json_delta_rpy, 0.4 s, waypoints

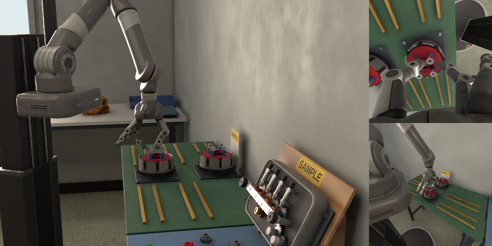R 355 165 141, 0 0 -100, -98 -21 0, 30, tips 0 -28 176, 30 119 162, 0 25 178, -30 118 163. Base. Camera 1012 -1365 594, -31 93 -22, 95 32 -1

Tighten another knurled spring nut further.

{"arm": {"position": {"x": -1.3, "y": 3.8, "z": 0.0}, "rotation": {"roll": 0.0, "pitch": 0.0, "yaw": 52.5}, "grip": 0.18, "thumb": {"thumb_x": 0.0, "thumb_y": 2.1, "thumb_z": -0.4}, "index": {"index_x": 0.0, "index_y": 5.6, "index_z": -4.3}, "middle": {"middle_x": 0.0, "middle_y": -1.3, "middle_z": -0.1}, "ring": {"ring_x": 0.0, "ring_y": 6.7, "ring_z": -5.7}}}
